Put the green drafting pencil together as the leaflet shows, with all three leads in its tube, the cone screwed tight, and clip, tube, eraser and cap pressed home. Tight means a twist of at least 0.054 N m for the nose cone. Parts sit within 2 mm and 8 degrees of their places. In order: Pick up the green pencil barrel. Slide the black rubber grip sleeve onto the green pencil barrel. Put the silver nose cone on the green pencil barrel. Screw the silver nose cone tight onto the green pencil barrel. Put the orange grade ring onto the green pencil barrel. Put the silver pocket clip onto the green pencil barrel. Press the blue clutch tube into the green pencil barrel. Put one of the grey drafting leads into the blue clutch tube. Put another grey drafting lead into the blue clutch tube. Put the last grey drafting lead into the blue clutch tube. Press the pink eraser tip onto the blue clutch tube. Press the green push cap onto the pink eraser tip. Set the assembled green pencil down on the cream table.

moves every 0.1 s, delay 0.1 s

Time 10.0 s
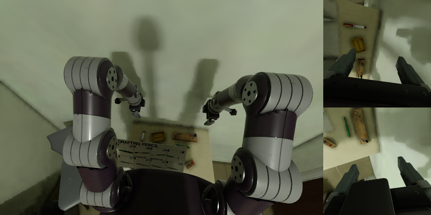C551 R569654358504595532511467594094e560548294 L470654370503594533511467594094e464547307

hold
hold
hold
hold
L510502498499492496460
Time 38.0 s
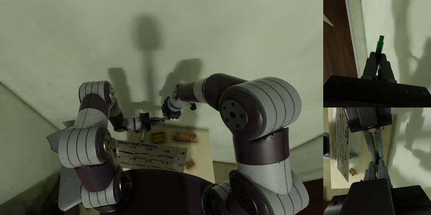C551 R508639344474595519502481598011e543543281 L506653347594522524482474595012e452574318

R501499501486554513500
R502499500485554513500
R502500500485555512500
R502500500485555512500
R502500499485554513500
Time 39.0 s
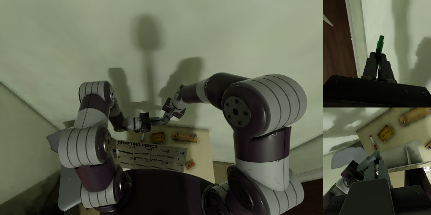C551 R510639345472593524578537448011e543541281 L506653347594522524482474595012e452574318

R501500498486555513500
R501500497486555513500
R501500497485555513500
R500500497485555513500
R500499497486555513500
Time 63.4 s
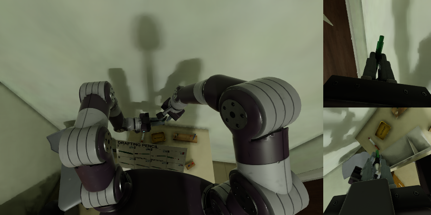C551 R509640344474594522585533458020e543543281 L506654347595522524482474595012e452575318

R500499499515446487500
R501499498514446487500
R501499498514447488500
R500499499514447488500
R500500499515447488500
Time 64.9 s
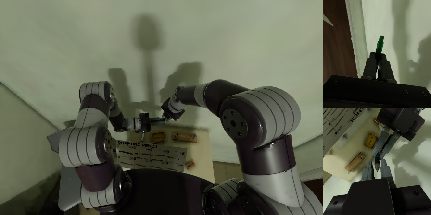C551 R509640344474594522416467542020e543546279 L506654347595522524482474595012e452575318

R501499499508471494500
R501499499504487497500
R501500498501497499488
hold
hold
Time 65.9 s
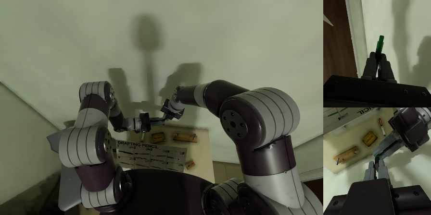C551 R509640344474594522416467542011e543546278 L506654347595522524482474595012e452575318

R500499499487546511500
R500499499487548511500
R500499499487548511500
R501499498487548511500
R501499498487548511500
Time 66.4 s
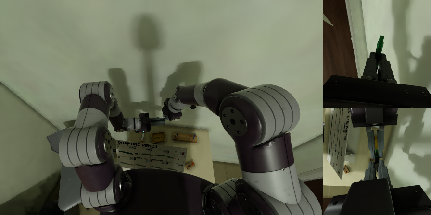C551 R509640344474594522488474596011e543545279 L506654347595522524482474595012e452575318

R501499499487548511500
R500499499487548511500
R500499499487548511500
R500499499487548511500
R501499499487549511500
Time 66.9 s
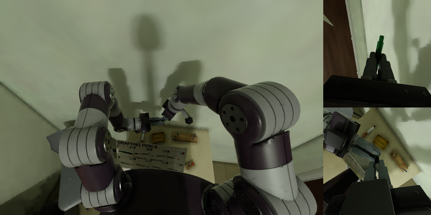C551 R509640344474594522571503570011e543544280 L506654347595522524482474595012e452575318

R501499498489545510500
R501499498491538509500
R500499499493526507500
hold
R501499499499503501500
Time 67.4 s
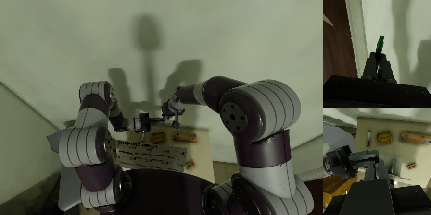C551 R509640344474594522596522519011e543544280 L506654347595522524482474595012e452575318

hold
hold
R500499498497511502500
R500499498494523505500
R500499499493527506500
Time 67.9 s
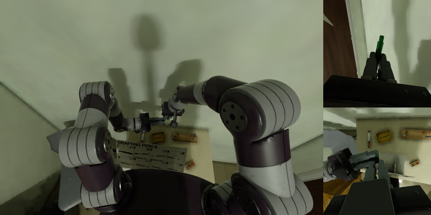C551 R509640344474594522597526501011e543544280 L506654347595522524482474595012e452575318

R501499499493527507500
R501499499493528507500
R501499499492528506500
R500499498492527506500
R500499498493528507500
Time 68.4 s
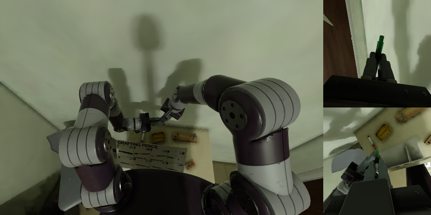C551 R509640344475594522580533450011e542543281 L506654347595522524482474595012e452575318

R500499499493528507500
R501499499493526506500
R501499499495520505500 L501499499500499500500
R501499499497513503500
R501499499500499500500
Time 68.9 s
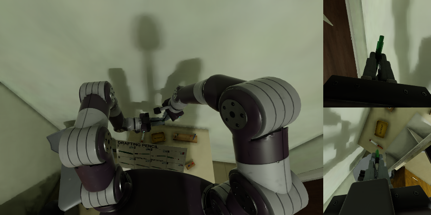C551 R509640344474594522550533420011e543543281 L506654347594522525481474595012e452575318

hold
hold
L500499499500501500500
hold
hold
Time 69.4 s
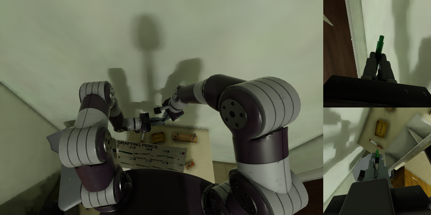C551 R509640344474594522554533423011e543543281 L506654347594522524482474595012e452575318

R500499498499506501500
R500499498497514503500
R501499498495519504500
R501499499494520505515
R501500499496514504511 L501500499500499500500
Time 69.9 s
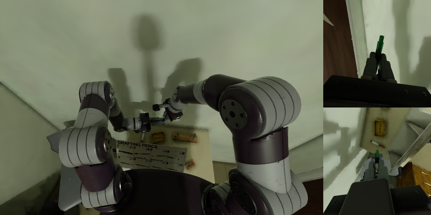C551 R509640344474594522532530410016e543543281 L506654347595522524482474595012e452575318

hold
R501499498500501500500
hold
R502491497 L500499499496499499500
R505481495 L500499499489498497500
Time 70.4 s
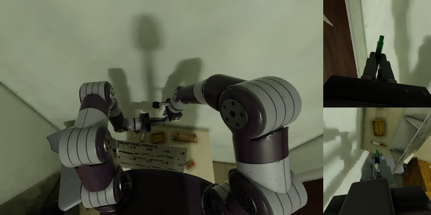C551 R509639344474594522527529408022e543542280 L506654347594522525481476595012e452575318

R516482499503496496500 L501499498484497496500
R529493506506491491500 L501499498481496495500
R540510516508485487500 L501499499479495495500
R547527523509480483500 L501499500479495495500
R547540524507477482500 L500499500479495495500
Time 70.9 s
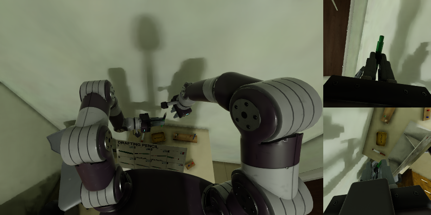C551 R525640350485595528550532419022e546542281 L506654347594522524472512595012e452574320

R542548521503476484500 L500499499479495495500
R536554516499476487500 L500500498479496494500
R531558512496476490500 L501499499478496494500
R528559511494476492500 L501499499475494494500
R528560510494476493500 L500499499471493493500
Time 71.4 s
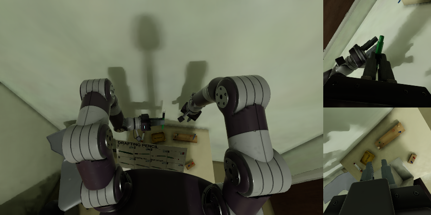C551 R544669359494598521585515450022e550559304 L506654347594522524467553578012e452574321

R528560510494476494500 L500499498465492491500
R527560510493476495500 L500499498460491489500
R527559511493476495500 L501499499456490488500
R526558510493476496500 L501499499455490488500
R521553508495481497500 L500499499455491489500
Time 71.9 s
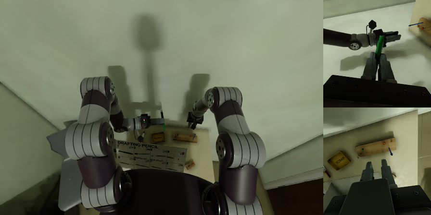C551 R558700365497600504599503490022e557587322 L506654347594522525474596513012e451574323

R515546504497487498500 L500499498456491489500
R508540502499492499500 L500499498460491490500
R503537500 L500499498466492491500
R501535499 L500499499472493492500
R501535499 L500499499476494494500
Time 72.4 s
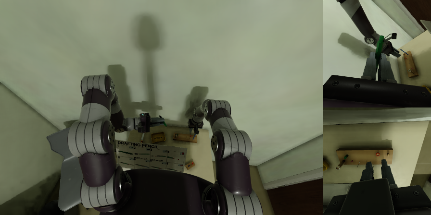C551 R562722367499600500600501503022e559608327 L506654347595522524495584446012e451574325

R500531499 L500499499478495495500
R500526498 L500499499479495495500
R500516499 L500499499479495494500
L500499499479495494500
L500499499479496495500
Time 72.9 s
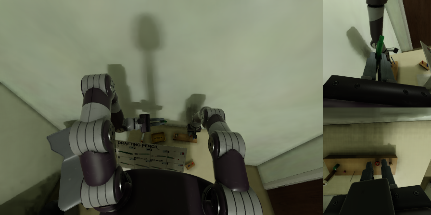C551 R562734367499600501600501503022e559619327 L506654347594522524509555417012e451573325

L500499498480496495500
L500499499482496495500
L500500499486496496500
L501499499491498498500
hold
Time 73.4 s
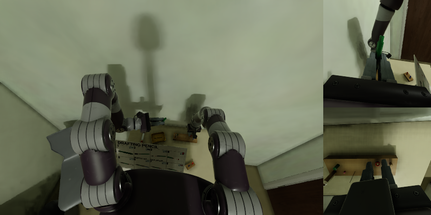C551 R562734367499600501600501503022e559619327 L506654347595522524518528406012e451573326

hold
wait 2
R500503499499500499500
R500507500499499498500
R500508500
R500507499
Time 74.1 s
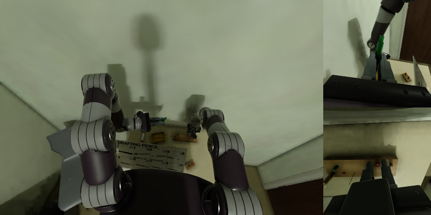C551 R562736367500600500600500504022e559623327 L506654347595522524518527405012e451573326

R500504499500500500500
R500501499500500500487
hold
hold
hold
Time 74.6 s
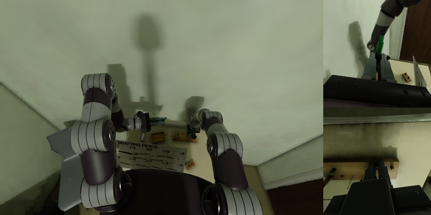C551 R562737367500600500600500504011e558624327 L506654347595522524518527405012e451573326

R500497499
R500488499
R500477499
R500463499
R499450499500501500500
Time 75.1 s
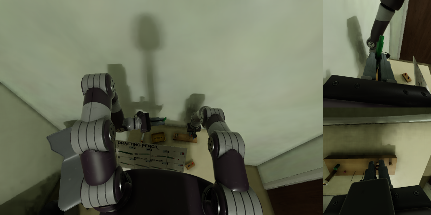C551 R562728367500600500600500504011e558614327 L506654347595522524517527405012e451573326

R497440499501505500500 L500499498500499500500
R494435497502509501500
R489433494505517502500
R484434492508525503500
R482435491509528504500
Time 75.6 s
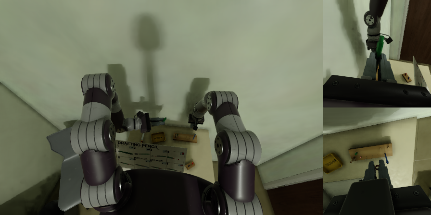C551 R557695366499600510598503479011e556582319 L506654346594522524518527405012e451573326

R481434491509529505500
R481434491509529506500
R481435491508528507500
R478437489507528510500
R472440486505528513500
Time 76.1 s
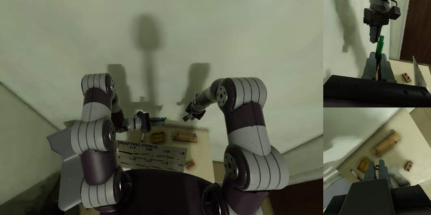C551 R547660361497596528573521435011e551554298 L506654347594522525518527406012e451573326

R463447480501527515500
R455455474496525518500
R450465471492522519500
R450473472490519519500
R458483476491515516500 L500500500
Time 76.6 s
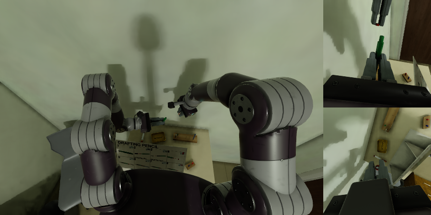C551 R524639348480594526530531410011e547542280 L506654347594522525518527406012e451573327

R468491483493511512500
R481501491
R491508498498502503500
R496507500
hold
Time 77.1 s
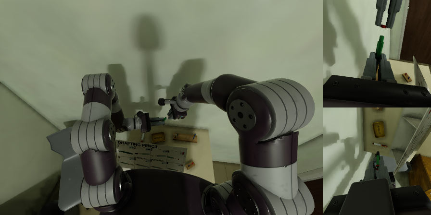C551 R514639345473594522517528405011e545543280 L506654347594522525518527406012e451573326

hold
hold
R497500498
R493501498
R492501498499499500500
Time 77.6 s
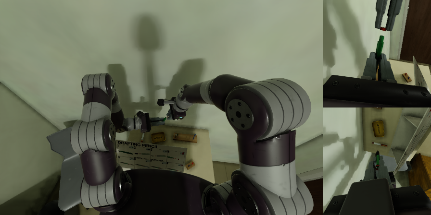C551 R512640344472593522517528405011e544543280 L506654347594522525518527406012e451573327

R493501498
R495502499500500501500
R498502499
R500502499
R500502499
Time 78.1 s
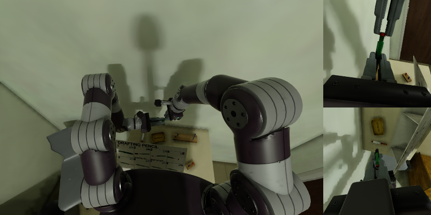C551 R510641344472593521518527405011e544543281 L506654347594522525518527406012e451573326

hold
R500500499
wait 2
R500503500
R499506500
R499505500
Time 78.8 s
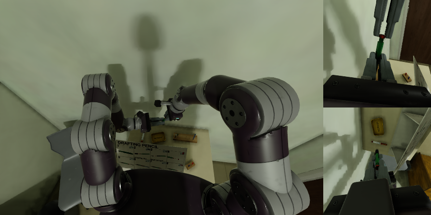C551 R510643345472593521518527405011e543544283 L506654347594522525518527406012e451573327

R499502500
hold
R501500498500500500511
R501499498
hold
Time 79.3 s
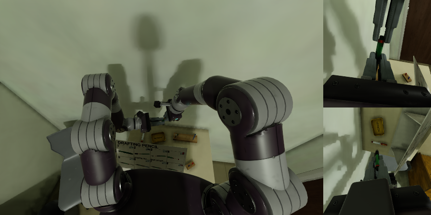C551 R509644345472593521518527405023e543545283 L506654347594522525518527406012e451573326

hold
R501498499
R505489498500500499500
R512483500501502498500
R524496515503506495500
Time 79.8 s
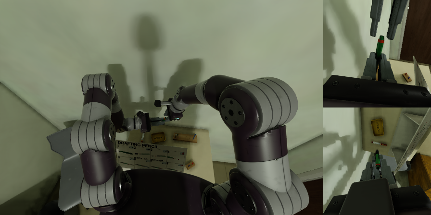C551 R512640345473594522517527405022e544543281 L506654347594522525518527406012e451573326

R534517531504509491500
R537535537504511490500
R534547535502512491500
R525557523497510493500
R515564511493509495500
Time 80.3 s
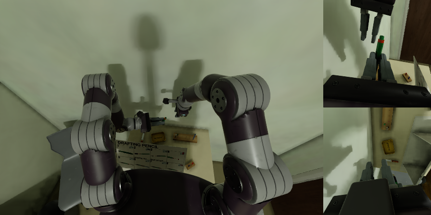C551 R528659361491596526504527404022e543554299 L506654347594522525518527406012e451573326

R509568503491508497500
R506568501490507498500
R506569500489507498500
R506568500490507498500
R505563500491506498500 L501499499500501500500
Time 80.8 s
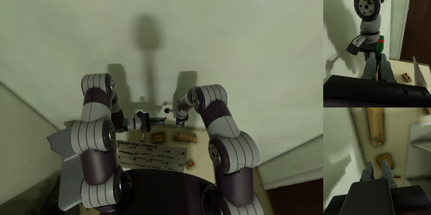C551 R532696363498600507491507401022e540583319 L506654347594522525518527406012e451573326

R504555499493505498500
R502547498
R501539498500501500500
R500531498 L500499498
R500524499
